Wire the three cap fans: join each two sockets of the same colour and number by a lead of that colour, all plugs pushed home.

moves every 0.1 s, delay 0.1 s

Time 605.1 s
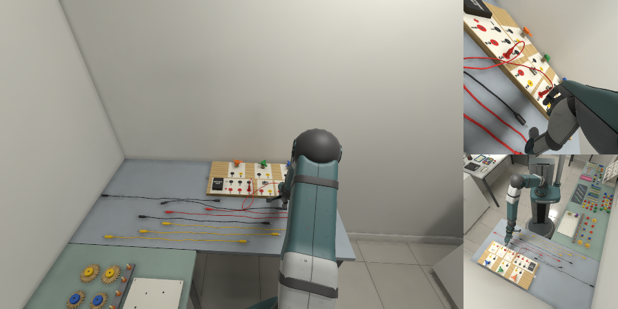C540 R561703407513599499506500600034t515513609i515581610m506543575e546572338

R499506500t502512497i502488498
R497511500500501501500t502512497i502488498
R496514501500502502500t501510499i501489500
R496516501500502502500t501507500i501495500
R496516500500502502500t499500500i500498499m500500499
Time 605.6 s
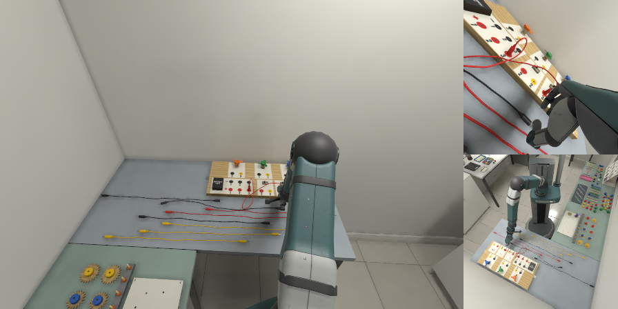C540 R559708407510599499509500600013t517527607i517566608m506543575e546577340

R497517500t500505497i502490495m501500497
R498516500501501501500t500500499i500498500m501500500
R499516500t501502500
R499515500t501507498i501495498m500501500
R500513500t500500501i499502501m499501500
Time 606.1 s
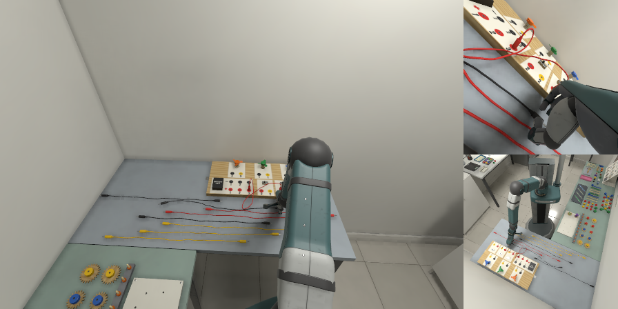C540 R558717407509600499510500599007t518530605i518562607m507543574e547583344

R500510500t500499501
R500506500i499505502m500500501
hold
hold
Rt500504500i500496501
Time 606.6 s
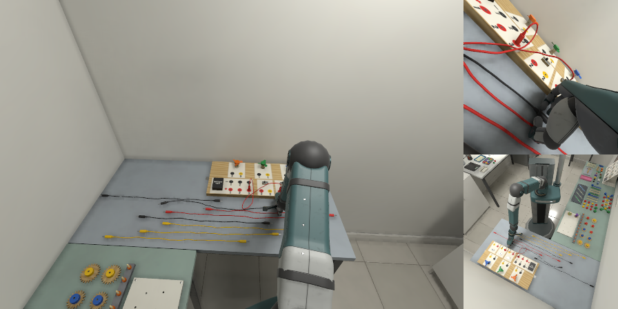C540 R558719408509600500510499599008t517530606i518563607m506544574e547585345

hold
hold
Rt500503501i500496501
Ri500496501
Rt500498500i500500501
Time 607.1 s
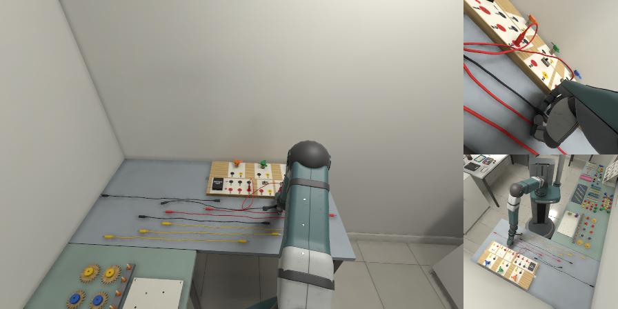C540 R558719408509600500510499599002t517534607i518558608m506544574e547585345

Rt501503498i501496498m500500499
Rt501507496i501493496m500500497
Rt501511495i502490495
Rm500500497
Rm500500497
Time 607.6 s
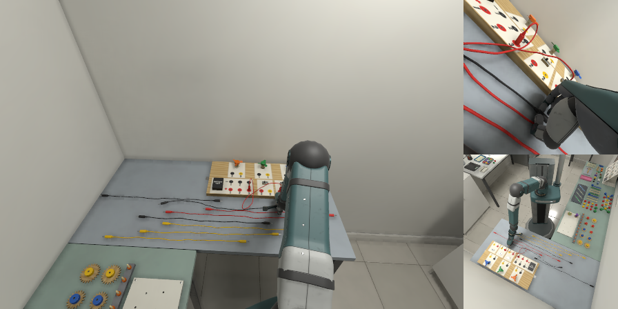C540 R558719408509600500510499599000t518536605i519557607m507544571e547585345

Rm500500497
Rm500500497
Rm500500497
hold
R500496499t501509495i501490495m500500497
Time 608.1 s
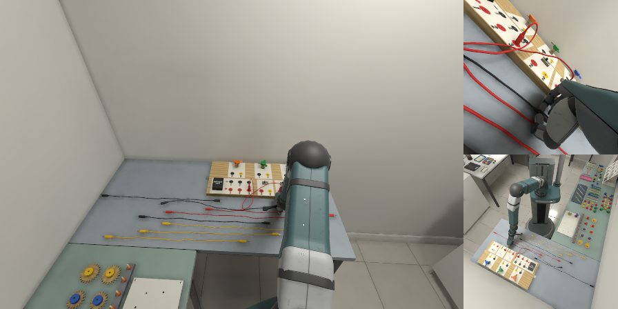C540 R558719408509600500510499599000t518536606i519557607m507544567e547585345

R500486499
R495472501501501501500
R485461502503503504500m500501498
R471457504506506508500
R460456506509509512500
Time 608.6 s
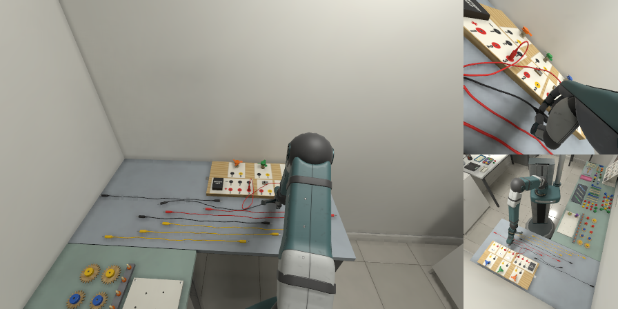C540 R552704408503600504515496599000t518536605i519557607m507545563e543574339

R450460508511510516500
R444467508511510518500
R439476509511510521500
R435486510512510524500
R432494511511510527500
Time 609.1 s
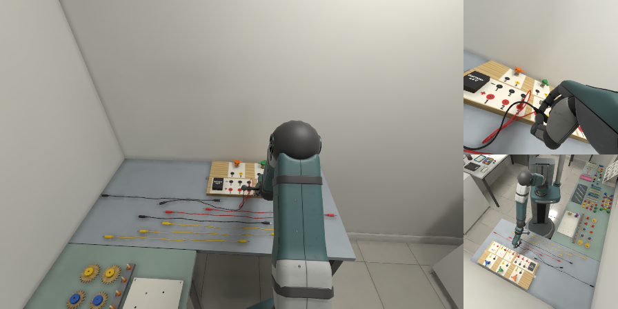C540 R522689414472593526536485592000t518536605i519557607m507545563e530566335

R431498511510509529500
R431499512509508530500
R433500512508507530500
R451502520506507527500
R483505534504508520500
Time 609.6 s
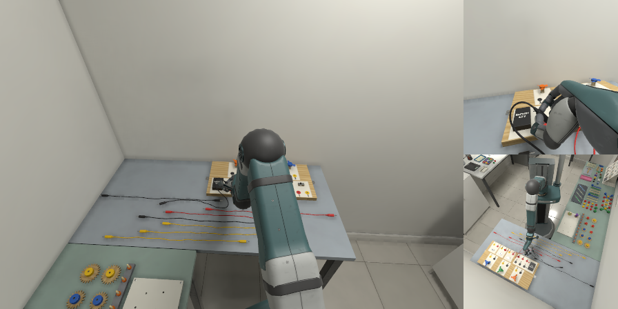C540 R489687421437564544554496584000t518536605i519557607m507545563e515576340

R512507544503509512500
R531508546501509505500
R539509544500508501500
R541509543500507499500
R536514536500506499500
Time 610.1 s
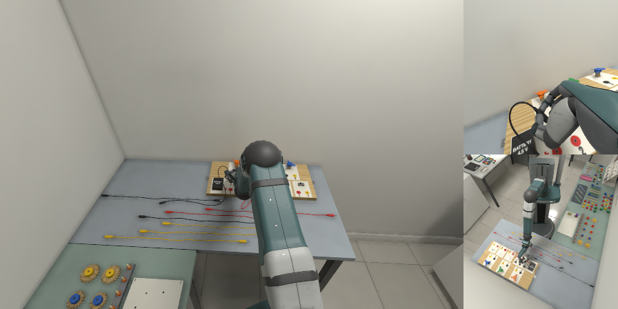C540 R500691444437556554566501575000t518536605i519557607m507545563e521589348

R526522524500504499500
R515527512
R508526504
R505518501
R503509499
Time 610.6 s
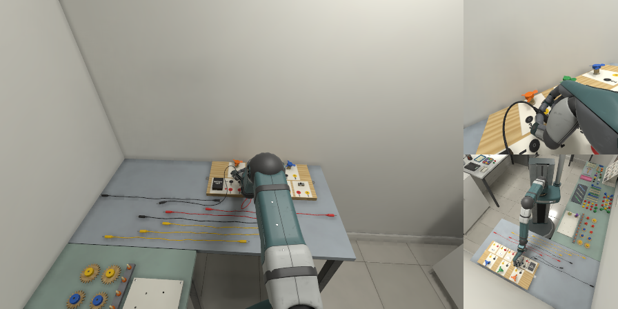C540 R507703451440556557569500573000t518536605i519557607m507545563e524601352

hold
hold
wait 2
R500504502498500501500
R499508503497500501500
R499509502497500500500
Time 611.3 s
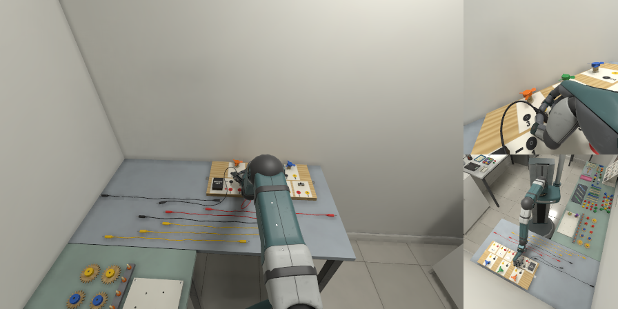C540 R507704452440557556569502572000t518536605i519557607m507545563e524603352

R500507500
R501506499
R502505498
R502504499
R502503498
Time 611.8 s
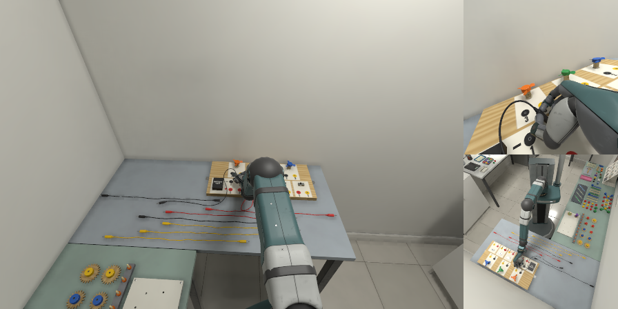C540 R507708451440558555569503573000t518536605i519557607m507545563e524605352

R502502498
R502501498501501500500
R504500497502500500500
R505499495502500499500
R505499495502500498500
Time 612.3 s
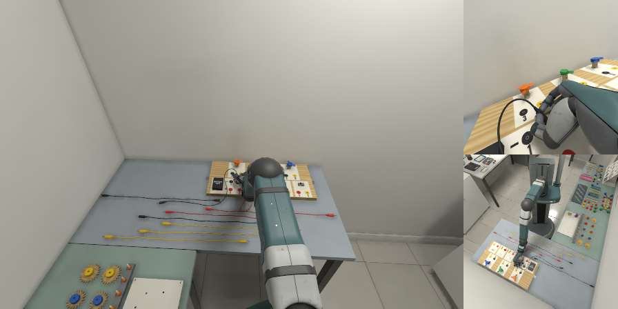C540 R508708451440558556569501572000t518536605i519557607m507545563e525605352

R505500495502499497500
R505500495500498494500
R504501495496496491500
R503501497493494488500
R502501498491492486500
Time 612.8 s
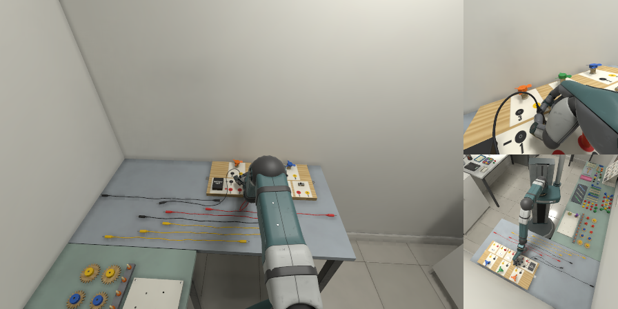C540 R511707448444565552565495575001t519535606i518557608m507545563e525602352

R501502500493494490500
R500503500
hold
hold
hold
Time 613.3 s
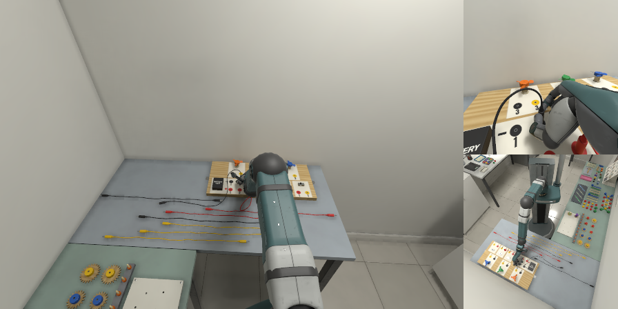C540 R511708448449574544560494580001t520535606i519557607m507545563e525600352

hold
R499502500
R498502500
hold
R499501499
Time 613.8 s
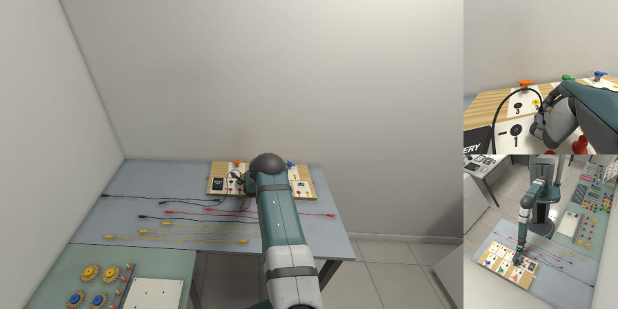C540 R511708448449574544560494580001t519535606i519557607m507545563e525601352

hold
hold
R499500500
R499499500
R500500500
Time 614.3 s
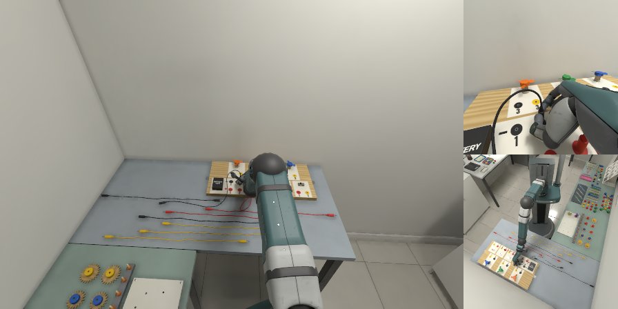C540 R510708448449574544560494580001t519535606i519557607m507545563e525600352

R500501499t498507497i501493496m500500499
R500502499t498504499i501495498
Rt498504498i501495497
R500503500t499506497i501493496
Rt500507497i502492496
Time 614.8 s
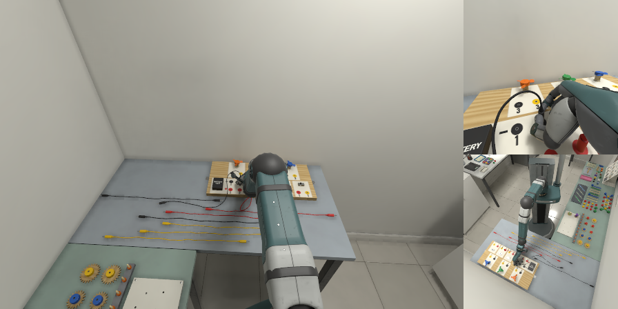C540 R510709448449574544560494580001t518535606i518557608m507545562e525601352

Rt500508496
Rt500509496i502491495
Rt500511495i501490494
Rt500508497i501492496
R500501500t500503499i501497499
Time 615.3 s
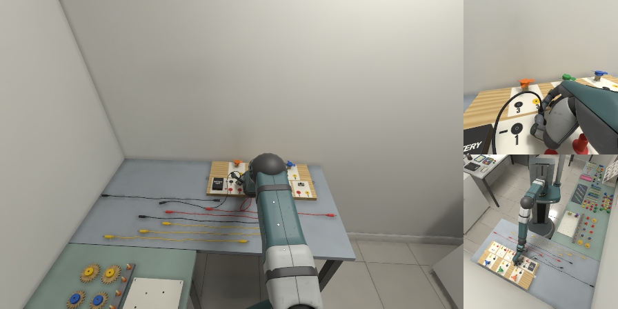C540 R510709448449574544560494580001t518535606i518557607m507545562e525601352

R500500500t500499500i501501500
Rt500496500i500503500
R499499500500499499500t500494500i500505500
R499499500498498497500t500493502i499508500m500499505
R500498500496496494500t500497501m500499506
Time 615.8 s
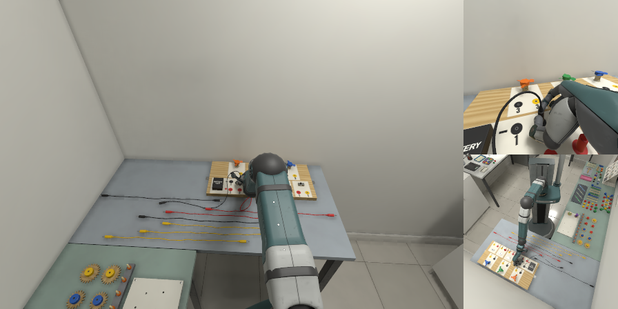C540 R510709448449575543559494581008t518530606i520561608m507545562e525600351

R501497501493492489500i498503500m500500506
R501497501490488484500m500500506
R500496501489484481500m500500506
R500496500490481479500
R500496501492479478500
